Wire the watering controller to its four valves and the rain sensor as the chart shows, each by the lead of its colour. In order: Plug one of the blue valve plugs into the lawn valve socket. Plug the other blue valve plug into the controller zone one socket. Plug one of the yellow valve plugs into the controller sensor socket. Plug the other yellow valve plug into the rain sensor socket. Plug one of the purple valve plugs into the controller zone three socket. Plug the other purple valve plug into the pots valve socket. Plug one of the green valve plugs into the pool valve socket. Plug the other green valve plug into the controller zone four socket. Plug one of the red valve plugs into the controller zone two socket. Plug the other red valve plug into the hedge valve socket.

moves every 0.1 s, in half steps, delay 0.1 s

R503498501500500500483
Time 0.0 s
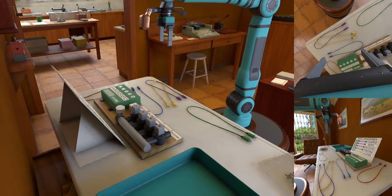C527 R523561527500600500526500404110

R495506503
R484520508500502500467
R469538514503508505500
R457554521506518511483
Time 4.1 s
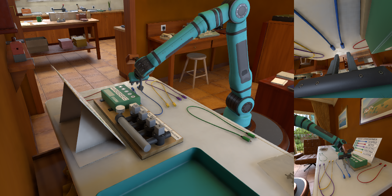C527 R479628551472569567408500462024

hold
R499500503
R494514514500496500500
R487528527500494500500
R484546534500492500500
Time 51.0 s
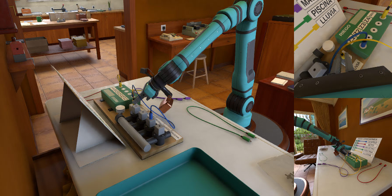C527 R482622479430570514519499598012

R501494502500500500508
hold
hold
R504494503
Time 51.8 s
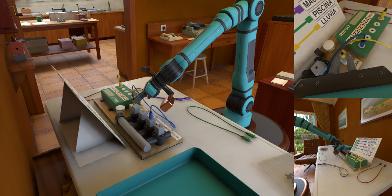C527 R486618479430570514519499598020

R582436504497498474500
R585442511495496462504
R586454520495496453500
R583464528494496446500
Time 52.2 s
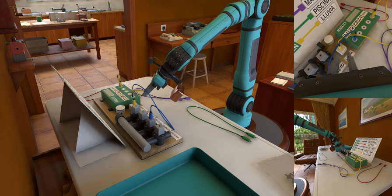C527 R498610480443581512518497598024

R583476537493494445500
R580484543493494445500
R578494552493494445500
R575500555494494446500
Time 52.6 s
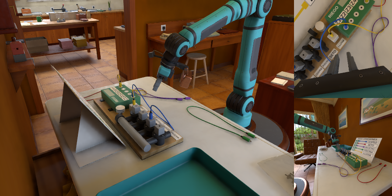C527 R512607487471595508513496599024

R571506560494494446500
R568510563494496446500
R566512564493496445500
R566514564495496444500
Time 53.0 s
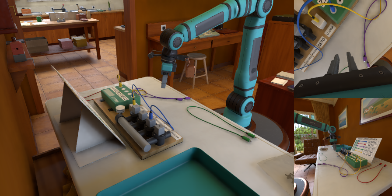C527 R521608495495600505510496599024

R566514564495494444500
R566516564496494446500
R566516564496494446500
R564518565496496446500
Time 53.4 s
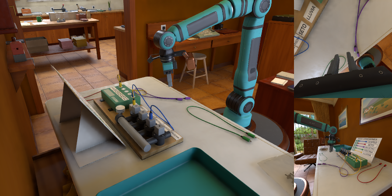C527 R533611506527596502505497600024

R564520564496496446500
R564526561496496446500
R562536557496494446500
R561544554494494446500
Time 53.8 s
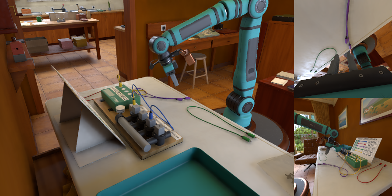C527 R542615515553585501502498600024

R556554545496496454500
R549560537496498463500
R541560526499498478500
R529552516
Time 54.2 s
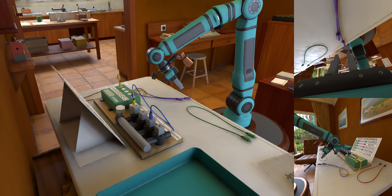C527 R549623521567574500500500600024

R518534508
R509518504
hold
R503500501
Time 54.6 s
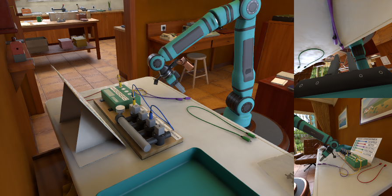C527 R551628522568573500499500600024

hold
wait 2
R517512498
R530528497
R539546497
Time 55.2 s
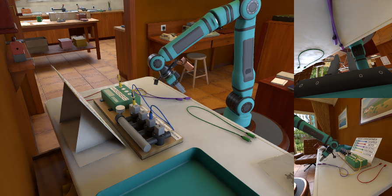C527 R552629522568573501499500600024

R536554499
R525550500
R515540499
R507524501
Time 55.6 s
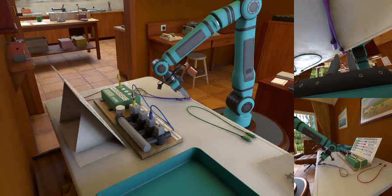C527 R557637521568573501499500600024

hold
hold
R502498499500500500476
R502498499
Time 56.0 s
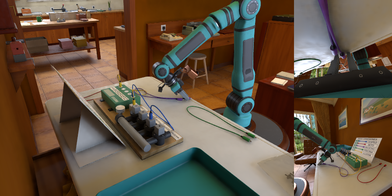C527 R557639521568573501499500600014

hold
hold
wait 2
R496476500
R491454500499500503500
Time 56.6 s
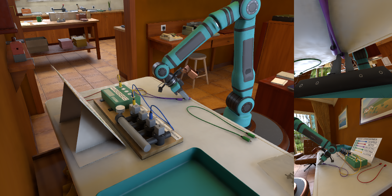C527 R557639521569573501499500600012

R484426500499500514500
R479410500498498526500
R472404499497498538500
R467408497497498545500
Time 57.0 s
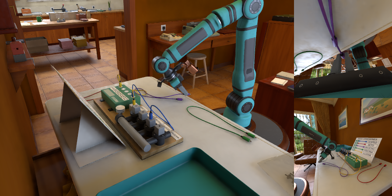C527 R554627521560580500499501600012

R457414496497498549500
R450422495498498551500
R439430496499498553500
R432440496497498554500
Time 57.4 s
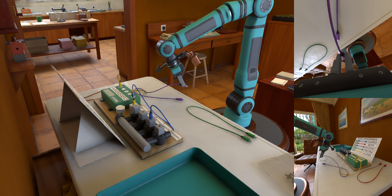C527 R546614520538593500497501600012

R422452494497496554500
R418462494497496554500
R410472494497496554500
R408478493497498554500
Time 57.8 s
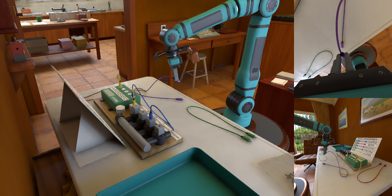C527 R536609519514599499495502600012

R406486494497498554500
R406492494497498554500
R404494495497498554500
R403494493497496554500
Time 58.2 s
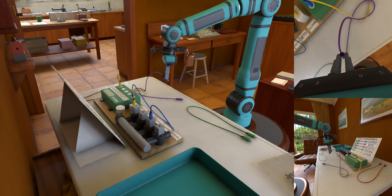C527 R521607518486599497494502600012

R403496493497496554500
R405498492497496554500
R405502492497498554500
R406506494497498554500
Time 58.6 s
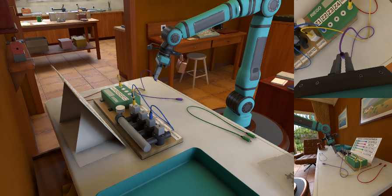C527 R506606517459591495491501600012

R403512493497498554500
R403518493496498552500
R409526492498498542500
R417530492497498533500
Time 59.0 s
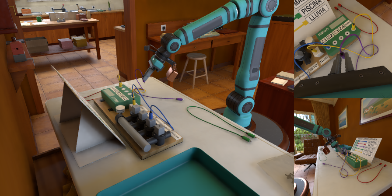C527 R489608516434575493490500599012

R431532494
R448530496
R468520499
hold
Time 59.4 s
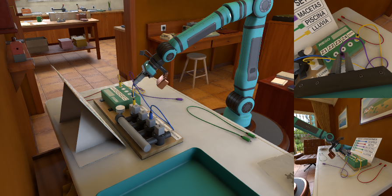C527 R479613515428569492489500599012

R496502500
R500500500
hold
hold
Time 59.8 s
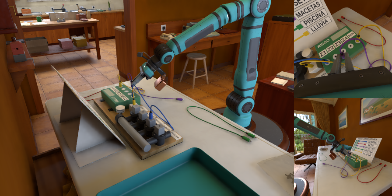C527 R478614515428569492489500599012

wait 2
R490498498
R478500498
R466502496
R461504496
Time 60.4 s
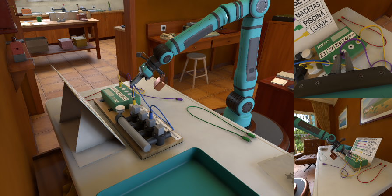C527 R475614514428569492489500599012

R464508497
R474512498
R484514500
R493514499
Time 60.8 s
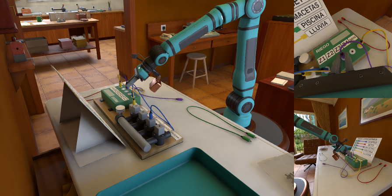C527 R470617514428569492489500599012

R497516499
R502514499
R502516499
R501520502
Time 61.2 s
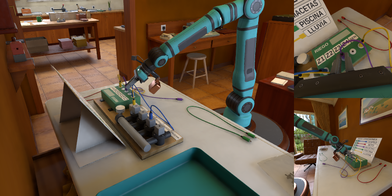C527 R470619514427568492489500599012

R501524502
R501528502
R501528502
hold
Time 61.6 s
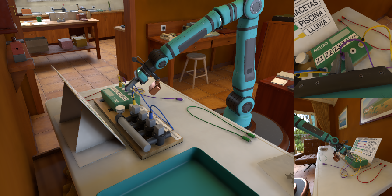C527 R470620514427567492489500599012

hold
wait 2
R500506500
R502496499
R502494499
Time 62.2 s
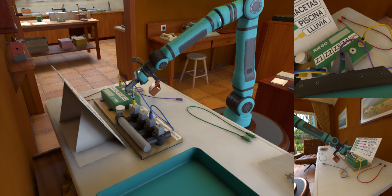C527 R470620514427567492489500599012

hold
hold
hold
R503494501500500500510
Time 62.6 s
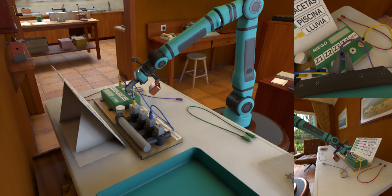C527 R470620514428569492489500599012

R503494501500500500508
hold
hold
R503496501
R513484502
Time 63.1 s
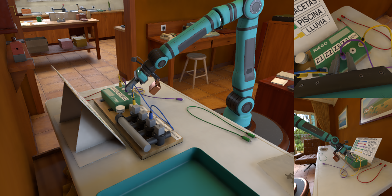C527 R470620514428569492489500599020

R527468504
R548444506499500494500
R565430506499502485500
R572428507497504470500
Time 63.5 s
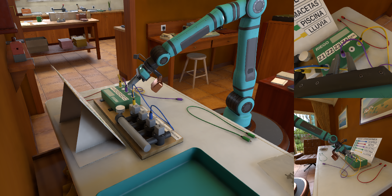C527 R476613514430571492490501599020

R574436506498506458504
R574444506497508452500
R576454507497508447500
R579460508496508446500
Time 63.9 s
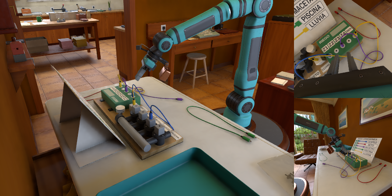C527 R489604516450586494495504600024

R582468508496508446500
R583476508496508446500
R585486507498508445500
R586494508498508445500
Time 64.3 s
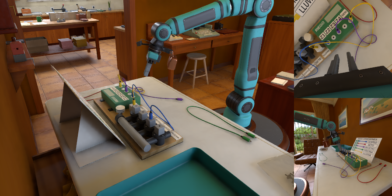C527 R500600517473596494500507600024

R586502508498508445500
R584508509498508445500
R584514509498510445500
R582520508498510445500
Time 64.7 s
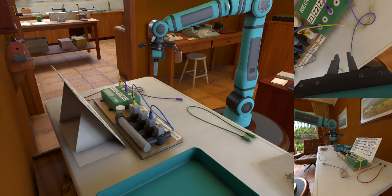C527 R513601518501600493506507600024

R579524508498510445500
R576530507498508445500
R574536508498508445500
R569544506496508446500
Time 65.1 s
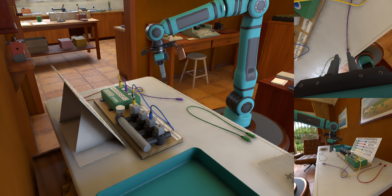C527 R525606519529595491513506599024

R565552506498508445500
R557556506498508445500
R552562504498508446500
R544570501498508454500
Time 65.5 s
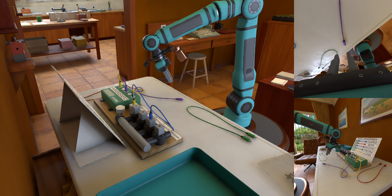C527 R534614520554583488518503598024

R538574500498506462500
R530570500498504476500
R522558499500502487500
R513538500
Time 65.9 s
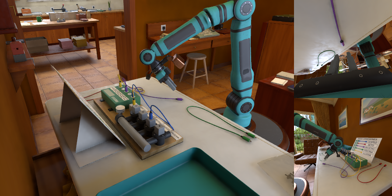C527 R539626520567573485521500598024

hold
hold
hold
hold
